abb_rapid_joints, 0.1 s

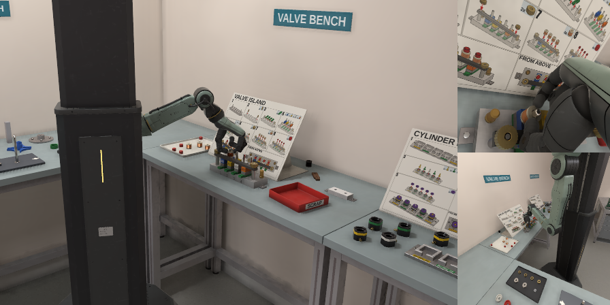R joints 90 1 114 0 -79 0, 97 -484 78, 0 3 -100, -1 -100 -3, 10, tips 22 35 129, 24 75 131, 8 54 75, -13 51 68. Torso joints 697. Base. Camera -1638 -74 666, 93 -21 -31, -22 -98 3
MoveAbsJ [90.2,0.6,113.8,-0.3,-79.3,0.3], vmax, fine, tool0;
g_MoveTo 10.1;
Set_thumb [22.3,35.3,128.9];
Set_index [23.8,74.7,130.8];
Set_middle [8.1,54.4,75.4];
Set_ring [-13.3,51.3,67.8];
Set_torso [696.5];
Set_base [0.0,0.0,0.0];

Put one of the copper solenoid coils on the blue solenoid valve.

MoveAbsJ [90.2,0.7,113.7,-0.3,-79.2,0.3], vmax, fine, tool0;
g_MoveTo 11.7;
Set_thumb [23.3,34.1,129.0];
Set_index [23.9,75.2,130.4];
Set_middle [8.2,53.9,75.6];
Set_ring [-13.3,50.5,68.3];
